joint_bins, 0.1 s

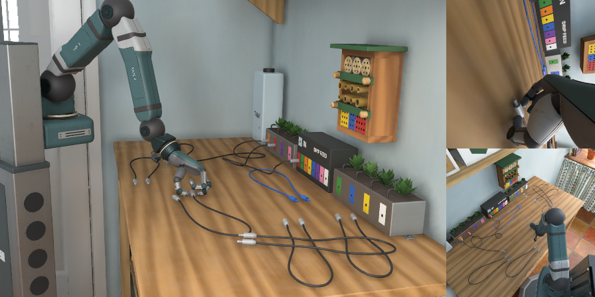R joints 71 42 125 -35 -47, 213 -501 -1, -32 -44 -84, 81 -58 0, 10, tips 17 29 106, 18 65 107, 6 43 74. Torso joints 649. Base. Camera -735 -1617 479, 67 71 -22, 73 -69 2

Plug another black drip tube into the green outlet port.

128 128 129 127 128 18 128 131 129 128 125 128 128 128 128 128 128 128 128
